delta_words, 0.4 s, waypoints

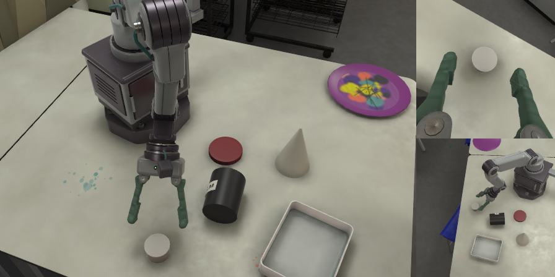R -101 703 425, -7 73 -67, -99 0 10, 86. Camera 782, 0 74 67, 100 0 0

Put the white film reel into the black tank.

R left 3 down 38 near 36 tipaway 0
